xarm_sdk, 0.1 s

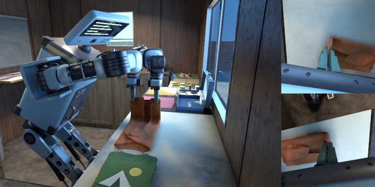R 398 -3 934, 0 -2 -100, 5 100 -2, 4. L 529 -16 933, 1 -2 -100, -7 -100 2, 6. Base. Camera 605 -1037 1256, -15 95 -27, 99 16 -1
right.set_servo_cartesian([397.7, -3.0, 934.1, -178.9, 0.1, 176.9])
right.set_gripper_position(28)
left.set_servo_cartesian([528.7, -15.6, 932.9, 178.9, -0.4, -3.9])
left.set_gripper_position(45)
base.move(0.0, 0.0, 0.0)

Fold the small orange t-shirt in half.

right.set_servo_cartesian([396.8, -23.3, 951.1, -178.8, 0.0, 176.9])
right.set_gripper_position(8)
left.set_servo_cartesian([527.9, -36.1, 950.9, 179.4, -0.3, -3.9])
left.set_gripper_position(57)
